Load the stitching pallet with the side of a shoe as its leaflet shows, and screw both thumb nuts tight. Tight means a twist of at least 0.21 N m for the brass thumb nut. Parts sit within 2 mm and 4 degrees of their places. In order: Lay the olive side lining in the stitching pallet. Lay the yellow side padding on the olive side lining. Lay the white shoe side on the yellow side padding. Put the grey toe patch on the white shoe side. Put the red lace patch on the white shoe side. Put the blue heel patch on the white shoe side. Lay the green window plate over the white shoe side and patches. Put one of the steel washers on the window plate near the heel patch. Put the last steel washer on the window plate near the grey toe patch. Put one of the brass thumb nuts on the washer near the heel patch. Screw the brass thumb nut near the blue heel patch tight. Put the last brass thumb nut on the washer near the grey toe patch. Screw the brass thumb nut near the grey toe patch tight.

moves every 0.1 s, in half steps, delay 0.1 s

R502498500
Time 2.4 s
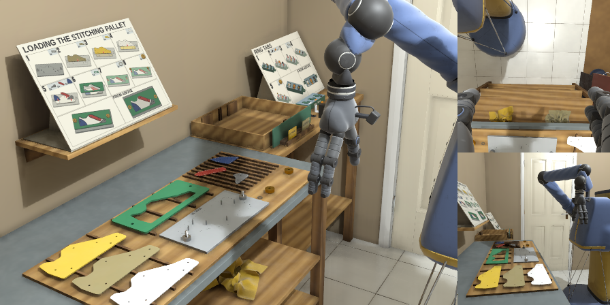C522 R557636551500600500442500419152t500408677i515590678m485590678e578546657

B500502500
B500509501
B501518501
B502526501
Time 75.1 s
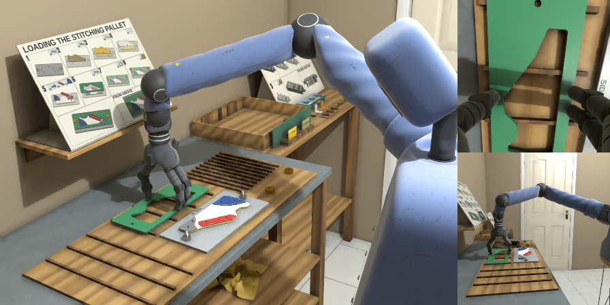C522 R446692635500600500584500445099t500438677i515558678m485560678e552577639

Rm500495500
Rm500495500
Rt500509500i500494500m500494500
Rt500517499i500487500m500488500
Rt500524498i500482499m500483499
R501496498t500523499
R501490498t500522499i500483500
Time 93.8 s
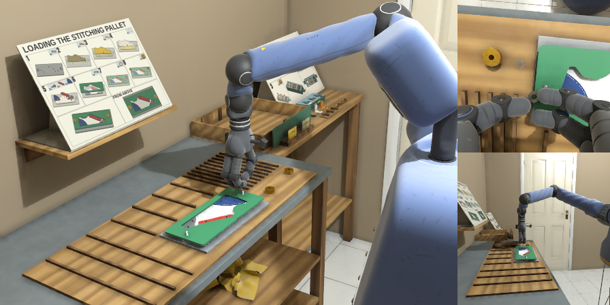C522 R502687645500600500446500416004t500484658i515514661m485508659e608573651

R491498490
hold
hold
hold
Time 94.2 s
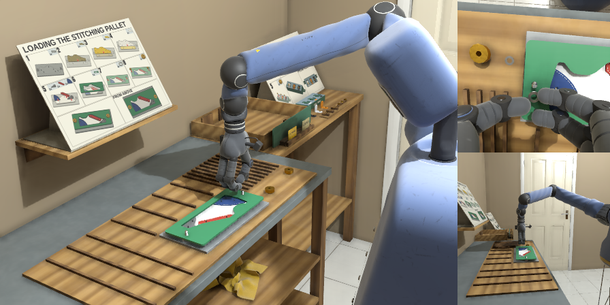C522 R500688643500600500446500416004t500484658i515514661m485508659e604573651

R507500494
R512502491
R514506490
R510508491
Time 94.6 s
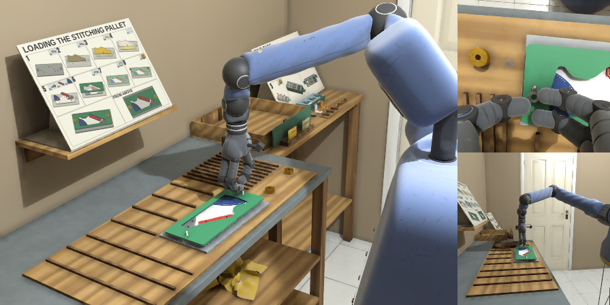C522 R501689642500600500446500416004t500484658i515514661m485508659e606574651

R504510493
R501510496
R501508498
R501508498t500502499i500496498e499504502
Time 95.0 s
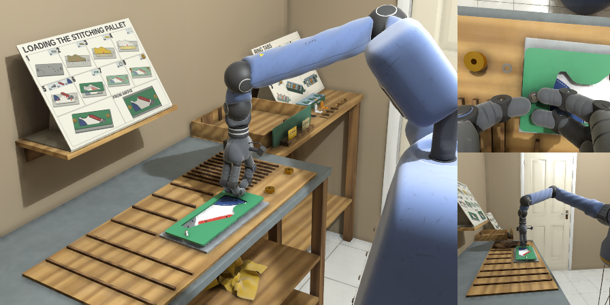C522 R502692641500600500446500416004t500484658i515514661m485508659e606575652

R501504498t500501500i500499499e498502500
R501500498t500499500i500501500m500501500
Rt500498500i500502500m500503500
Rt500496500i500504500m500504500
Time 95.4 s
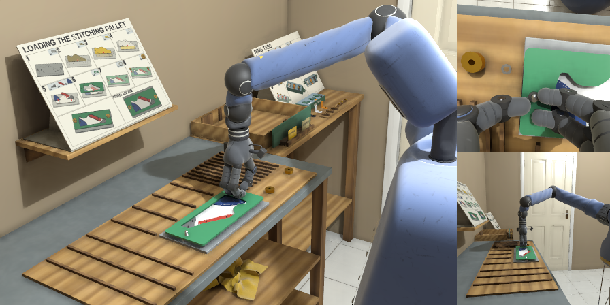C522 R502693641500600500446500416005t500484659i515514661m485509659e606575652

R500498498t500496500i500505500m500509501
Rm500508501
hold
R501494498t500498500i500501499m500504500
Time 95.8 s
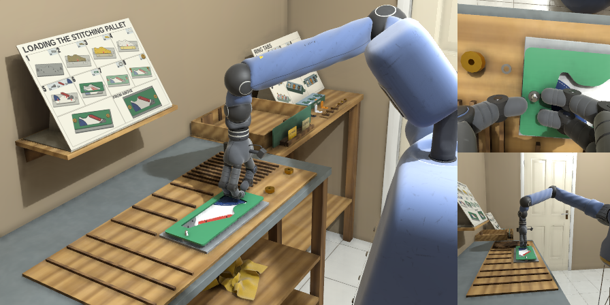C522 R502693641500600500446500416016t500480659i515519661m485517660e606576652

R503476497500504500500i500501499m500503500
R506458499500512500500
R513462503500534500500
R520476505500558500500e525504502
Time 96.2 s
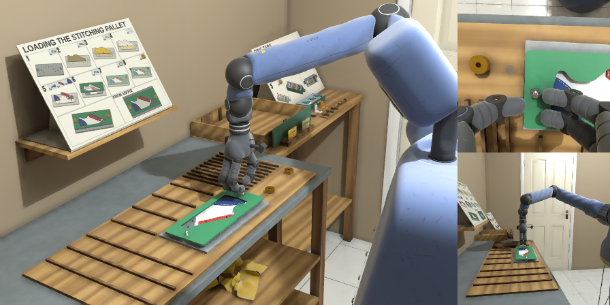C522 R503688641500600500440500420019t500478659i515520660m485520660e608574652

R525490508500570500500e526510504
R525494508500572500500e524516506
R525498510500572500500e524518506
R525502510500572498500
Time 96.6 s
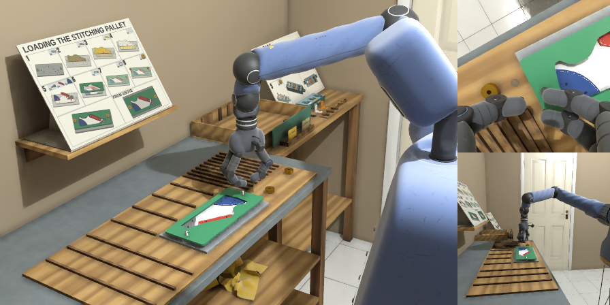C522 R508686644499600500408500462020t500478659i515520660m485520660e614576652

R525506508500570498500
R525510508500568500500
R524516506502564500500e522524507
R522520505502560500500e518520506
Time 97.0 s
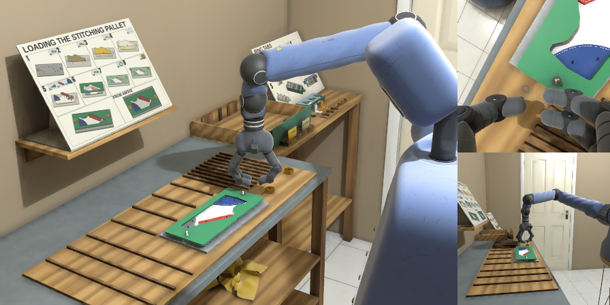C522 R514688646500600500401500515020t500478659i515520660m485520660e620581654

R516516504500546500500e514518505
R511512503500532500500
R506506500500516500500
hold
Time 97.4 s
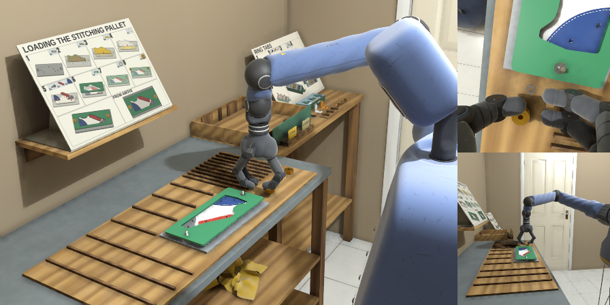C522 R517692647500600500410500545020t500478659i515520660m485520660e623584655

hold
R502510493
R504524493
R503524495
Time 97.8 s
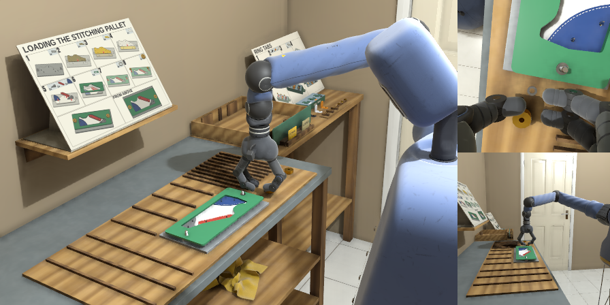C522 R517695647500600500411500545020t500478659i515520660m485520660e623585655

R500516498
R499510496
R501508496t500505500i500496500m500496500
R501504498t500506500i500495500m500495500
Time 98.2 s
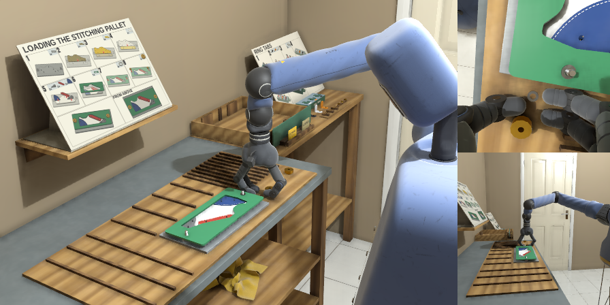C522 R518699647500600500411500545019t500478659i515520660m485520660e622587656

R501502498m500495500
Rt500504500i500495500m500495500
Ri500495500m500495500
Rt500503500i500495500m500495500
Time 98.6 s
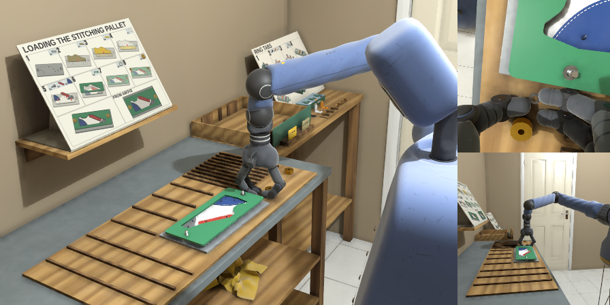C522 R518699647500600500411500545007t500485659i515514660m485514660e622588656

Rt500503500i500495500m500495500
Rt500504500i500495500m500495500
Rt500504500
Rt500504500
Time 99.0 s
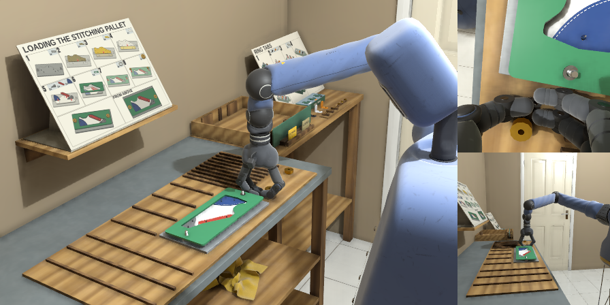C522 R518700647500600500411500545000t500489658i515508660m485508660e622588656

Rt500500499
R500498498t500500499i500499499m500499499
R500496498t500497500i500502500m500502500
R501492498t500492501i500509501m500509501
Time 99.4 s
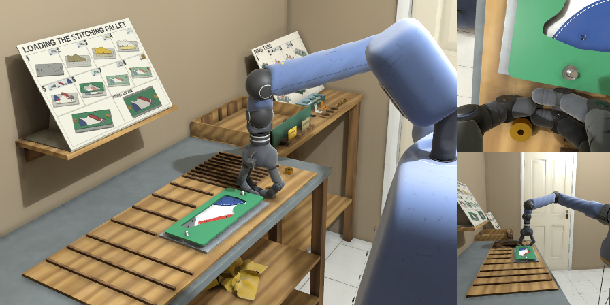C522 R517700647500600500411500545000t500490657i515507659m485507659e622588656

Rt500489501i500513501m500513501
Rt500491501
hold
Rt500498500i500503500m500503500
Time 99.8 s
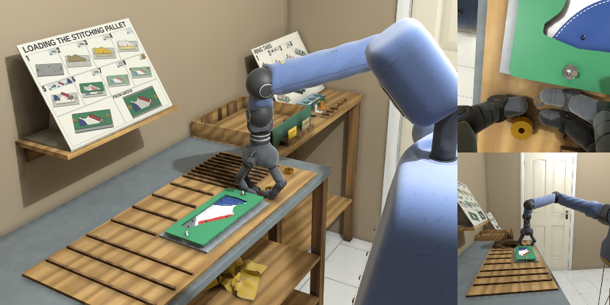C522 R518699647500600500411500545017t500480659i515519660m485519660e623588656

R500494498
R500482498e501492498
R500468498e503486495
R500466498
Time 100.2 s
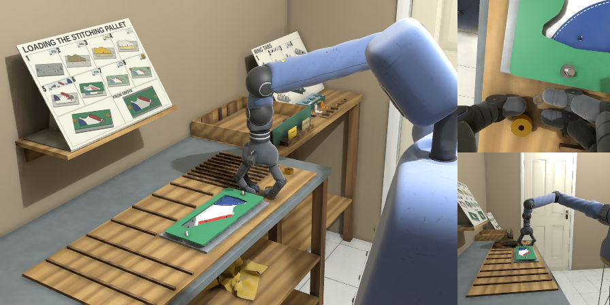C522 R518697647500600500411500545020t500478659i515521660m485521660e623587655

R498474500
R499486502
R500492500
hold
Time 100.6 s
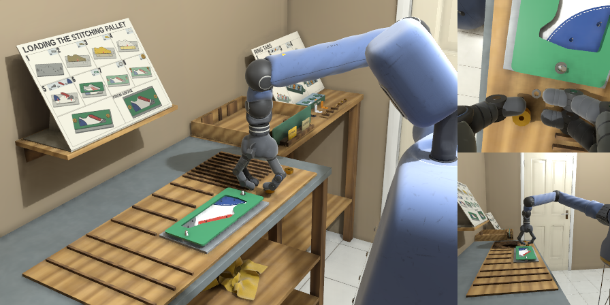C522 R517693647500600500411500545020t500478659i515521660m485521660e623584655

hold
R499508502500492500500
R496518507500484500500
R496520507500486500500
R497514503502492500500
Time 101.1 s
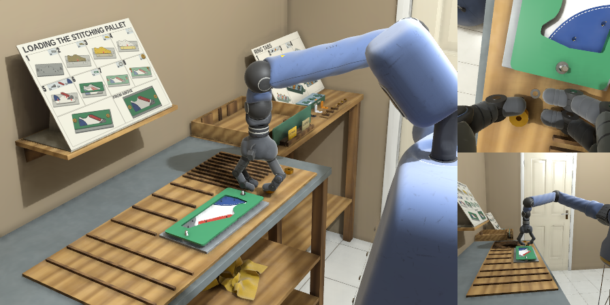C522 R517695648500600500408500539020t500478659i515521660m485521660e622585655

R500510500502496500500
R501510498
R501510498
R500506498t500505500i500496500m500496500
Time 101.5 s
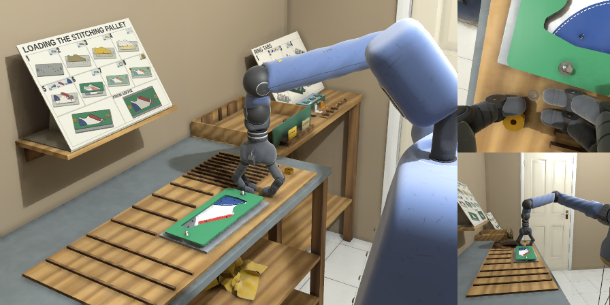C522 R516698649501600500407500536020t500478659i515521660m485521660e621586655

R500502498t500506500i500495500m500495500
R501500498i500495500m500495500
Rt500504500i500495500m500495500
R501500498i500495500m500495500
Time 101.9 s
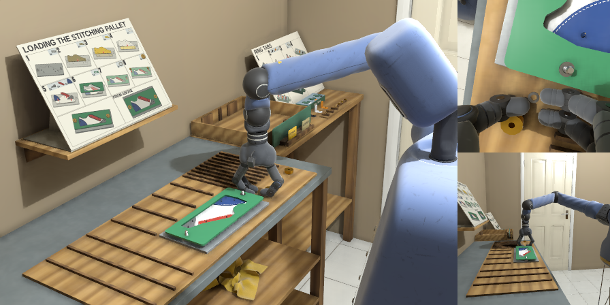C522 R516699649500600500407500536010t500484659i515517660m485517660e621587656

Rt500503500i500495500m500495500
Rt500498500i500500499m500495500
Ri500500499m500495500
R501502498500500500500t500500499i500499499m500500499
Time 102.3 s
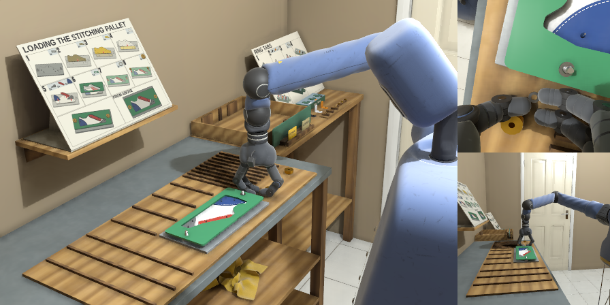C522 R516699649500600500407500536006t500485659i515515661m485511660e621587656

Rt500503499i500497499m500500499
Rt500504499m500500499
R501498498
R501492498
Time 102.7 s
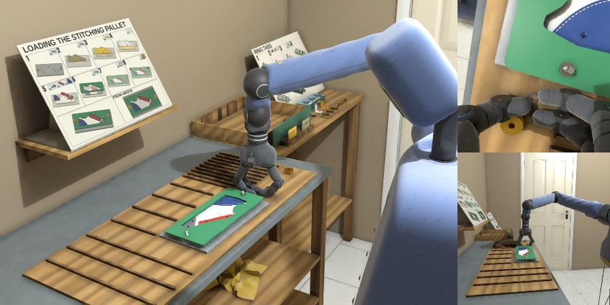C522 R516700649500600500407500536005t500485658i515515660m485510659e621587656

R501482498500498500500i500496499e503492497
R501468496500492500500e507486496
R499456494500486500500e503484495
R485446481500474500500e490476494
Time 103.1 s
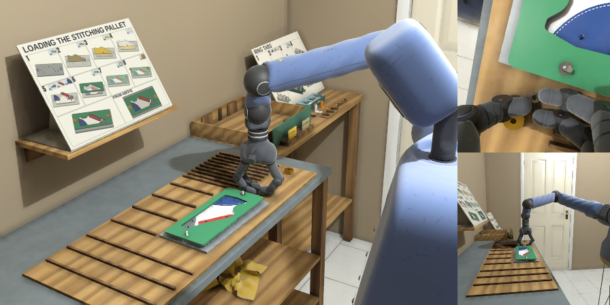C522 R516696649500600500406500533004t500485659i515515661m485509659e622585655

R470448462500462500500e471468491
R450464442500458500500e446468491
R438486427500458500500e428474491
R432496420500458500500e417476490
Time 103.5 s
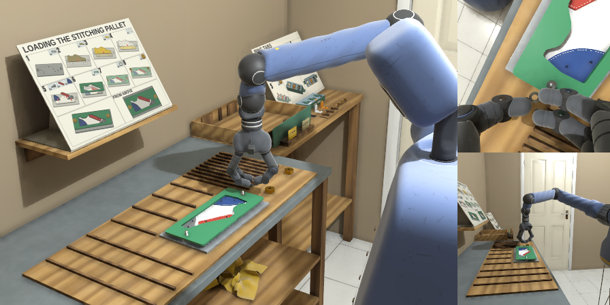C522 R510687642500600500400500508004t500485659i515515661m485509659e615578653

R434498420500460500500e418478487
R432496418500460500500i500495497m500499500e418480486
R434496418498458500500e418484484
R432496418498458500500e419484481
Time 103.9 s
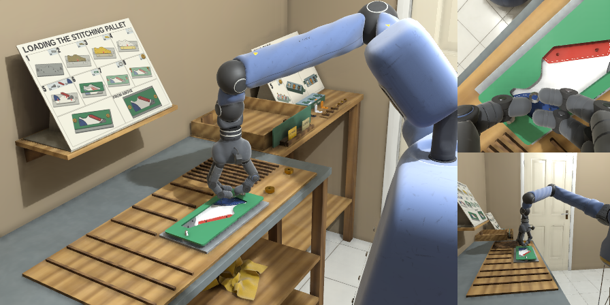C522 R495687624501600501403501477004t500485659i515515661m485509659e596572650

R432498420499460502500e418484477
R432498420499460502500e417486473
R432496420500458502500e418488471
R435496423500460502500e420492469
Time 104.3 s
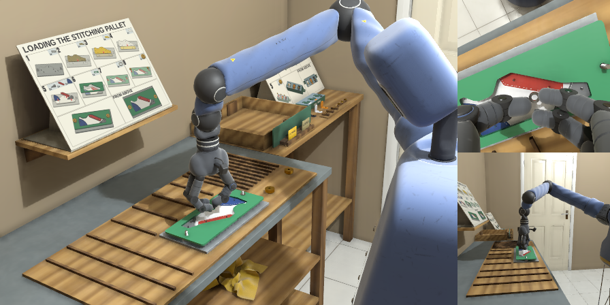C522 R480687607500600500415501447004t500485659i515515661m485509659e576567643

R440498426498462500500e424492468
R449500437498464500500e437494470
R459502451499468502500
R473502466499474502500
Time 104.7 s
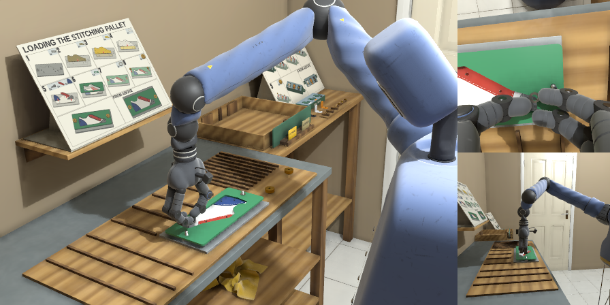C522 R467687591501600500435501424004t500485659i515515661m485509659e559564635

R484500479500482500500
R493500487
R499498494500498502500
R501498498
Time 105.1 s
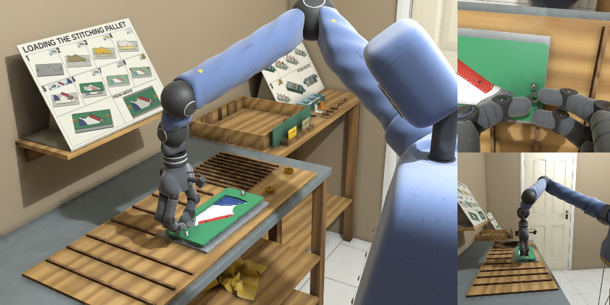C522 R462688586501600500446501416004t500485659i515515661m485509659e553563632

hold
R501498498
R507502496
R511504495
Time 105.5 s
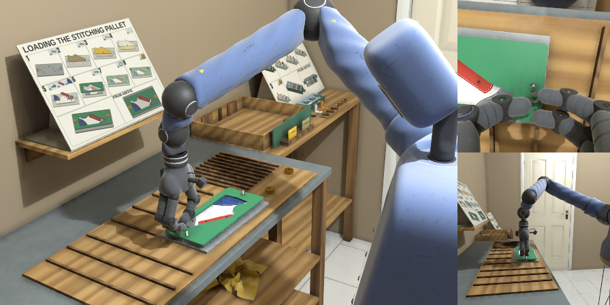C522 R462688586500600500446500416004t500485659i515515661m485509659e554564633

R511508495
R507508496
R503510495
R501510496
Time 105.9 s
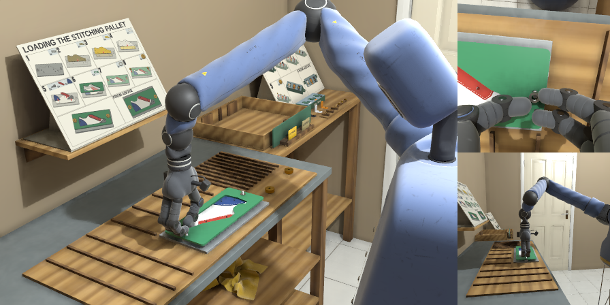C522 R464690586500600500446500416004t500485659i515515661m485509659e555565634

R501508498
R500506498t500502499i500496498
R500504498t500501500i500499499
R501502498t500499500i500501500m500501500
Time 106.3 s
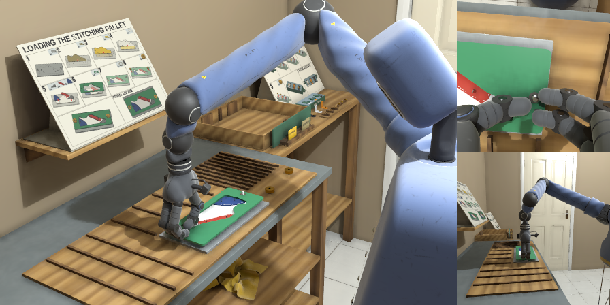C522 R464692585500600500446500416004t500485659i515515660m485509659e554566634

Rt500498500i500502500m500503500
Rt500496500i500504500m500504500
Rt500495500i500504500m500508501
Rm500508501
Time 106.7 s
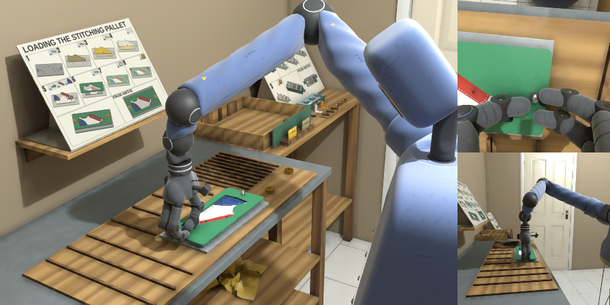C522 R464693585500600500446500416008t500483659i515517660m485511659e554567634

Ri500501500
R500496498
R500484498e503492497
R501468498e507482494
